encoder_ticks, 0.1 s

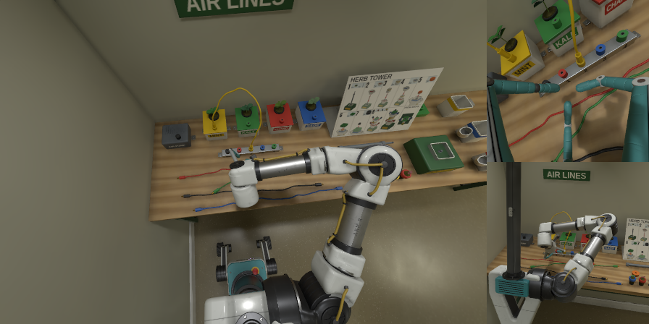R joints 135 29 -106 123 -117 80 72, 630 -37 68, 69 -3 -72, -65 -46 -61, 32, tips 0 -23 167, 20 11 167, -19 11 167. Torso joints 130. Base. Camera 315 -12 847, 36 -4 -93, -12 -99 0
3587,2379,838,3451,721,2961,2866,32,0,-23,167,20,11,167,-19,11,167,130,0,0,2048

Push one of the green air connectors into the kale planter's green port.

3560,2347,901,3362,932,2928,2732,32,0,-23,167,20,11,167,-19,11,167,130,0,0,2048
